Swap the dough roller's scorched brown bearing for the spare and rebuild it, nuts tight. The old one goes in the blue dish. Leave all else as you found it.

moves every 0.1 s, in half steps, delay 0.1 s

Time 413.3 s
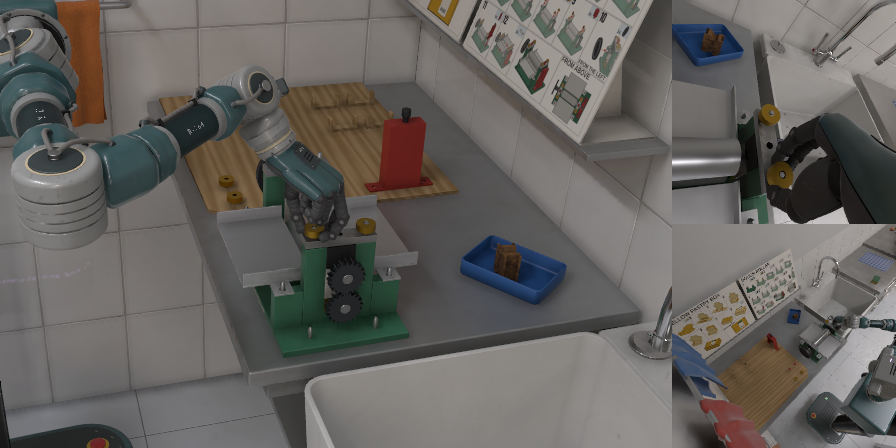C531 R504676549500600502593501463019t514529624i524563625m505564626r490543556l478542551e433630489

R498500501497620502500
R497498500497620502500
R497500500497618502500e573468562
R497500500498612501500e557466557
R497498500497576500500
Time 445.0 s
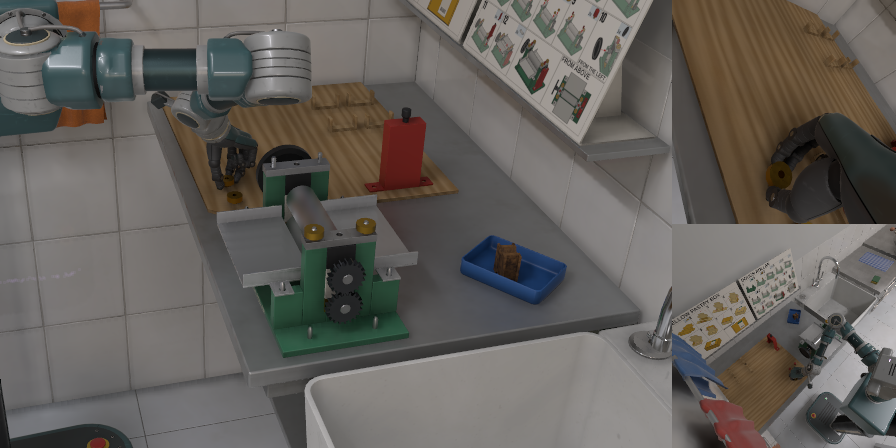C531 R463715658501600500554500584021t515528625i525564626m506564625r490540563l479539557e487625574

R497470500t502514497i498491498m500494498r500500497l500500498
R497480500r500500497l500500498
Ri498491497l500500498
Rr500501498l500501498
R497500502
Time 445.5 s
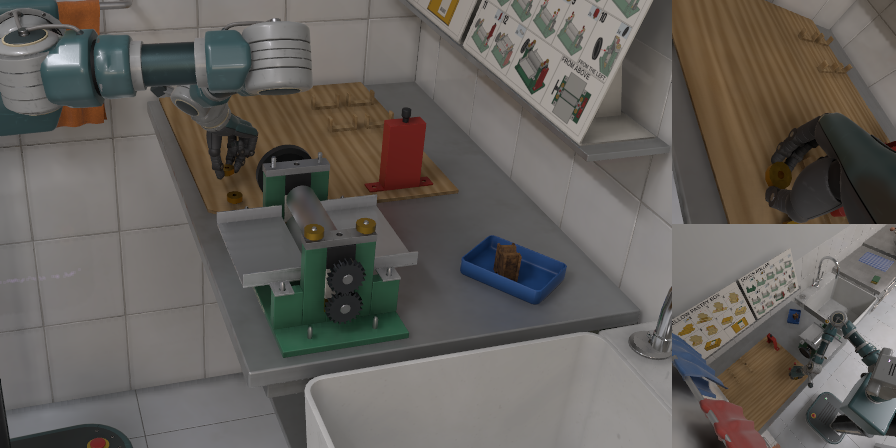C531 R464709658501600500554499584022t515527625i524564626m506564625r491540559l479540553e487621573

R498496501
R506480498r499501499l500501499
R514458492e495454481
R526430485500498500500
R532408480498496501500r500502499
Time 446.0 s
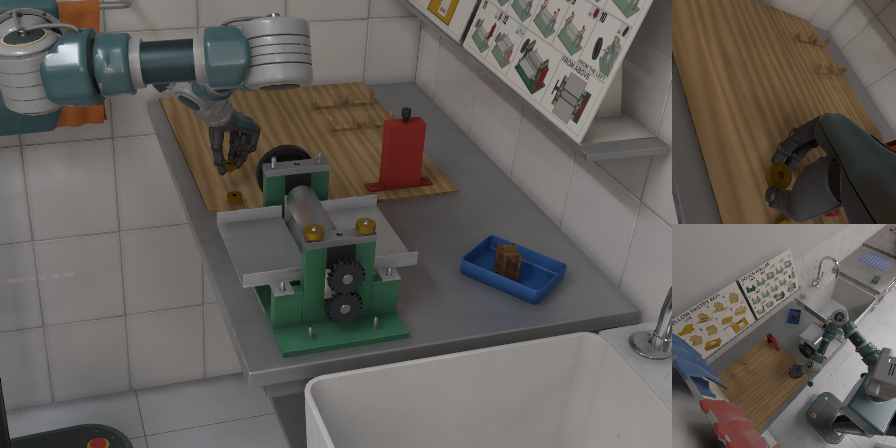C531 R465705657501600500554499584022t515527625i524563626m506563625r490541557l478541551e486617571

R538396478498496501500t502516496
R538392478498494501500e467408437
R536392477500492500500e459412438
R537396476500490500500e457424438
R544418468500484500500t502515496e463452433
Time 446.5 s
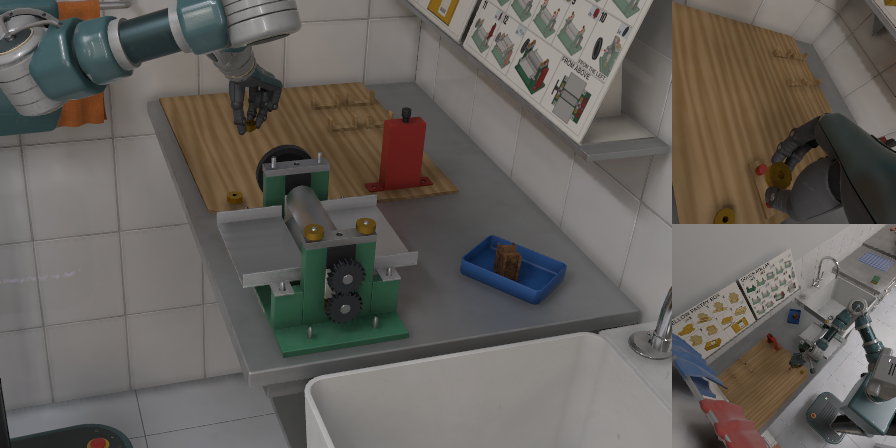C531 R475680651500600500550500587022t515527625i524563626m506563625r490543556l478542551e479595556

R551442461500476500500t502516496
R552470457500470500500t502515496
R551488455500464500500
R545500457500460500500t502517495i499490497m499494497
R538500461500458500500t502519495m499493497
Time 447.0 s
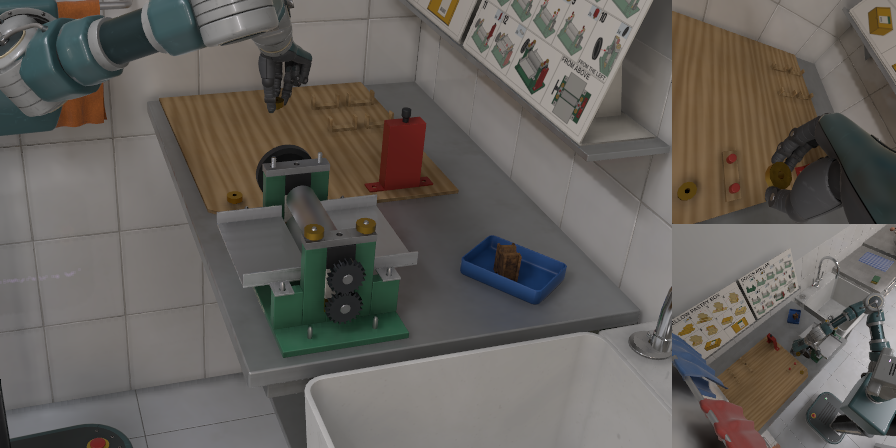C531 R488666640500600500530500595021t515527625i524564626m506563625r490543556l478542551e473593539

R529500465500458500500t502520494i498488496m500492497
R524500469500460500500
R521500471499460498500
R521500471500458497500
R518500474502458499500
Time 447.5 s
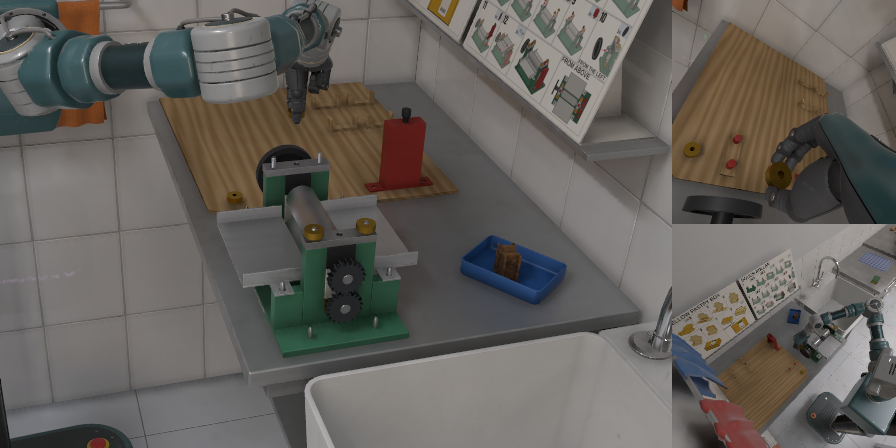C531 R496667631500600500495500600021t515527625i524563626m507563625r490543556l478542551e475607530

R516500472500460500500e507522502
R513498475500460500500e509514511
R510498477499458498500
R510500477500460500500
R510498477500460500500
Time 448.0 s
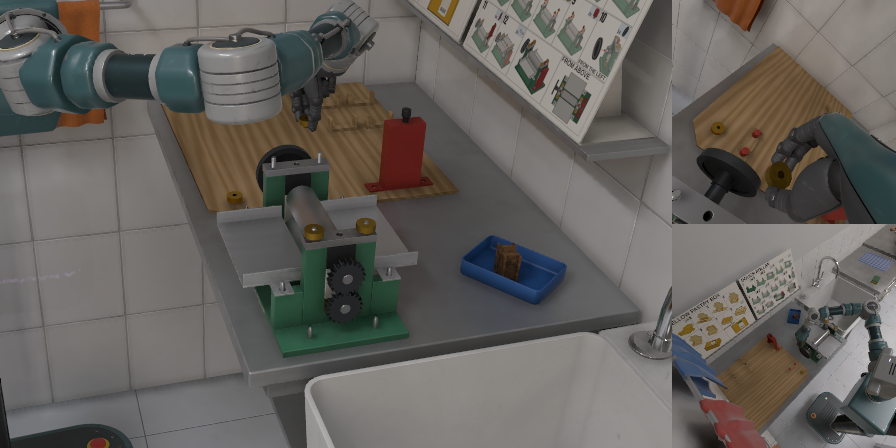C531 R501667624500600500459500591021t515527625i524563626m507563625r490543556l478542551e477613531

R510498477500460500500
R507498479499460498500
R507500479499460498500t502517495i498490497m499494498e511502524
R505500481500460500500t502516496
R505498481500460500500t502515496i499491497m500495498
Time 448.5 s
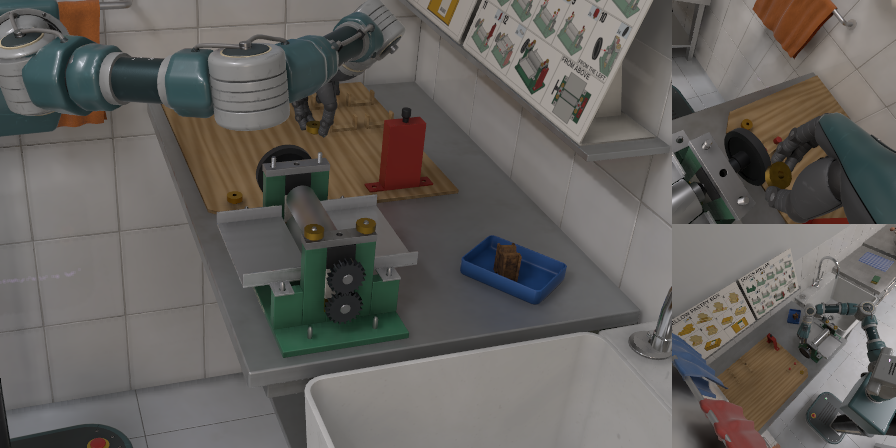C531 R503667618500600501430500571021t515527625i524563626m506563625r490543556l478542551e479615535

R505500481498460501500m500495498
R504498482497458500500m500494498
R504500482499460498500m500495498
R502508486500470500500e506502518
R500516490500480500500e505504514
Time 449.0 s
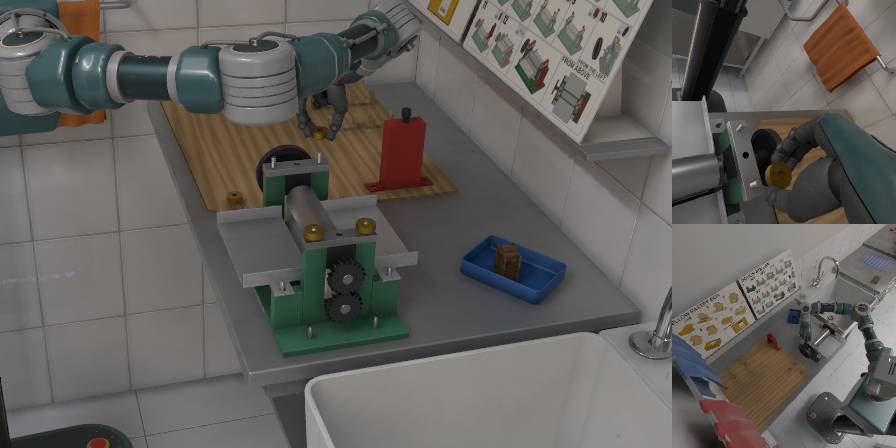C531 R505667613500600500409500541021t515527625i525564626m506563625r490543556l478542551e482617541

R499514496e503506508
R497506500499496498500e503502508
hold
hold
hold
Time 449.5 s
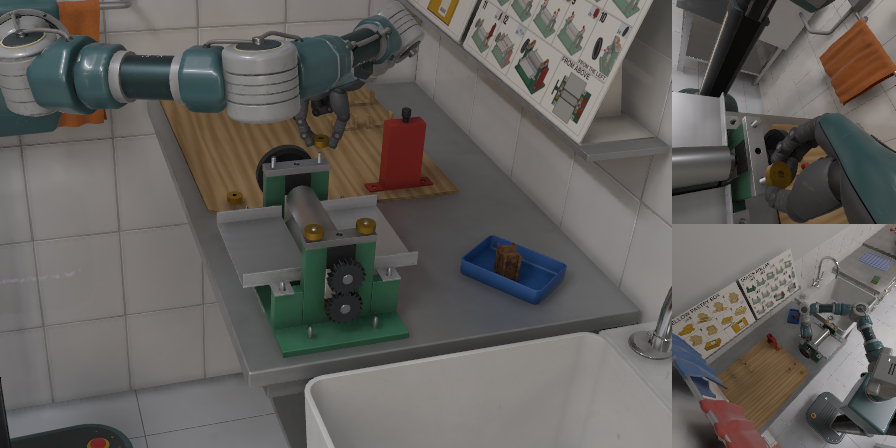C531 R506669611500600500405500532021t515527625i525564626m506563625r490543556l478542551e482617542

hold
hold
hold
R496498501
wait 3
R498510501
R498520501
R497524502
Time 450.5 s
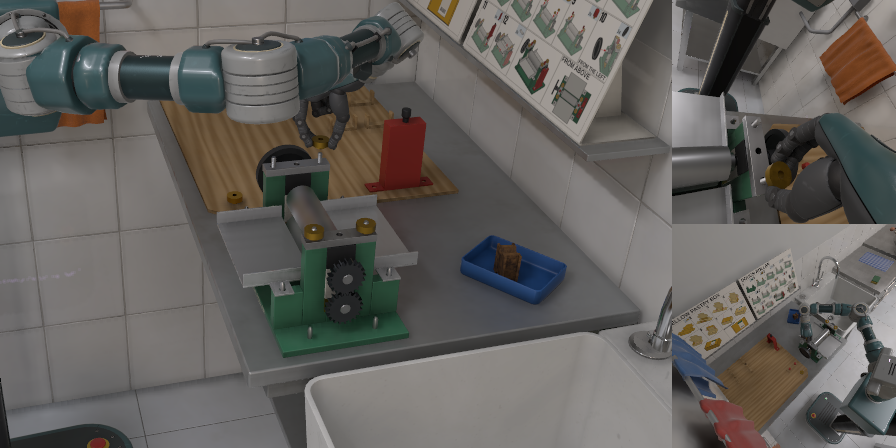C531 R506671611500600500406500533021t515527625i525564626m506563625r490543556l478542551e482617542

R497518502
hold
R496502501
hold
hold
R497506500t502517495i497489497m499493497
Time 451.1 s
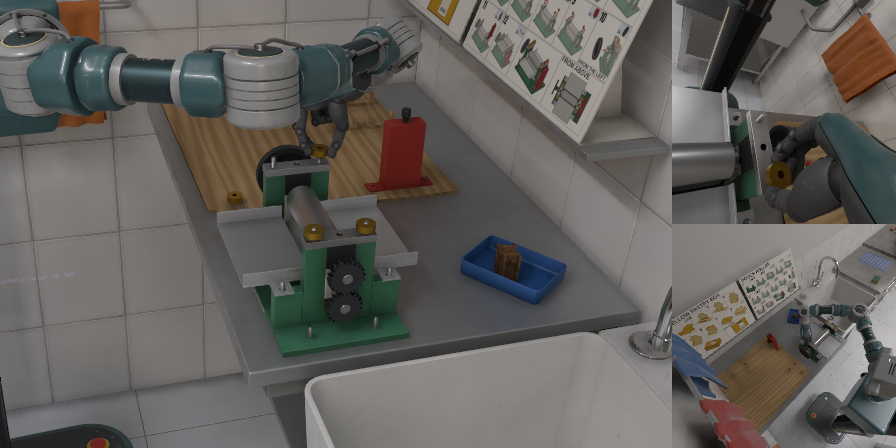C531 R506674611500600500406500533021t515527625i525563626m506563625r490543556l478542551e482619542

R497512500t503522493i497487496m499491496
R498514501
R497508502500504500500
R497504502500526500500t502523492i498485495m500491496
R497504502500554500500t502526491i497484495m500490496e485498458
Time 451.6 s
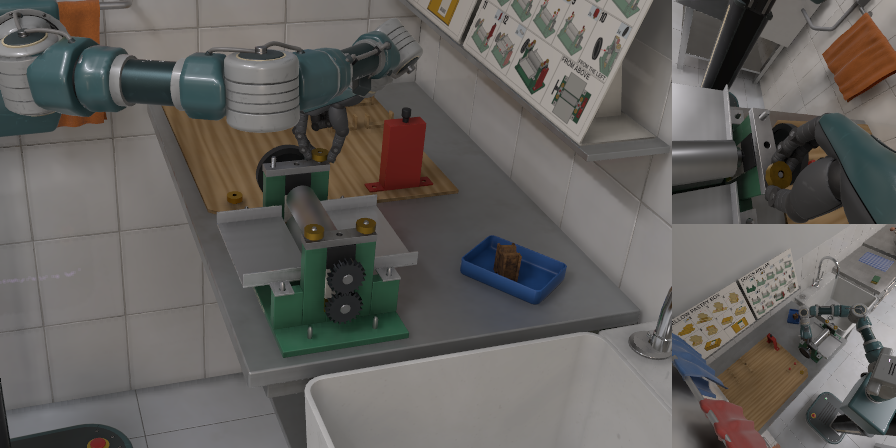C531 R506676611500600500406500534021t516527625i524564626m506563624r490543556l478542551e482620542

R498504501500584500500t503529490i497483494m500489496
R498504501500604500500t503531489i497483494m500488495
R500504500500614500500e452496408
R499504498500614500500
R497504500500604500500e452472436
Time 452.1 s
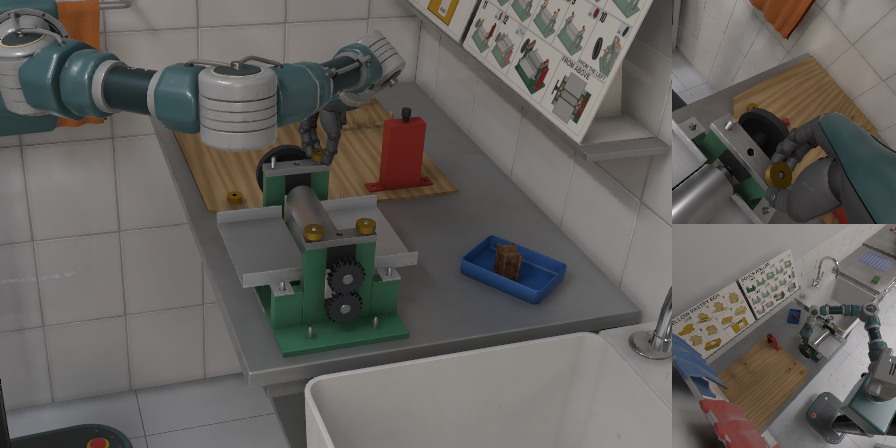C531 R506676611500600500452500588020t515528625i524563626m507562624r490543556l478542551e475619526

R497504500502594499500
R497502500502586499500e467466467
R497502500500580500500
R497504500500574500500
R497504500498572501500e494500492
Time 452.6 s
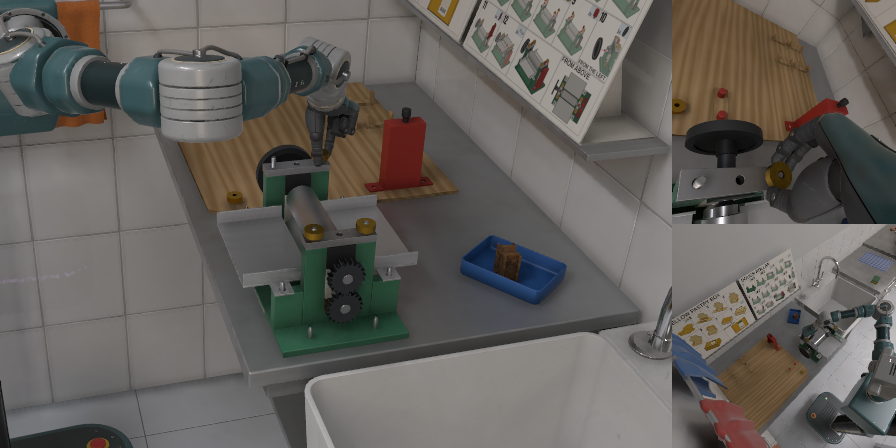C531 R506676611500600500531500595020t514528625i524563626m507563625r490543556l478542551e466611515

R496504501498576501500t505530489e506524501
R497504500499582498500e515532509
R497502500499588498500
R497502500497598500500
R496504501497606500500e546478576
